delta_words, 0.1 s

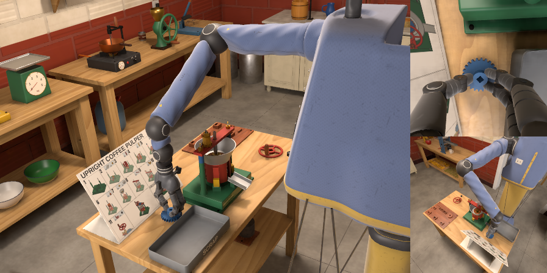R -206 1033 1345, 0 100 1, 78 1 -63, 20, tips 0 -22 176, 15 22 177, -15 21 177. Base. Camera 1057, -3 47 88, 100 6 0

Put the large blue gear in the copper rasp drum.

R up 6 tipaway 0 close 15t500519493i500486495m500486496 B500500500
